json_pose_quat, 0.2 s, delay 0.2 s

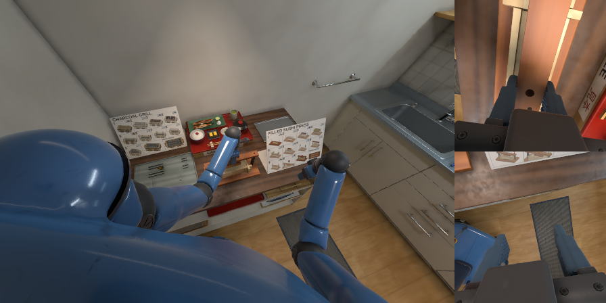R 550 -180 1108, 30 2 -95, 63 -76 18, 64. L 560 205 979, -1 0 -100, 76 65 0, 36. Base. Head 24 54. Camera 97 30 1742, 54 24 -81, 41 -91 0
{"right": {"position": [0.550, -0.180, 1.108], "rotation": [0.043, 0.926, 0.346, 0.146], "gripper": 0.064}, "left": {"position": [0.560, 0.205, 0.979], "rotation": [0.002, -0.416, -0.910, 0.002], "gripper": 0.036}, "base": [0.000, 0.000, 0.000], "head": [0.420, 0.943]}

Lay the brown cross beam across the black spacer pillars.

{"right": {"rotation": [0.043, 0.926, 0.346, 0.147]}, "left": {"position": [0.561, 0.205, 0.975], "gripper": 0.026}}
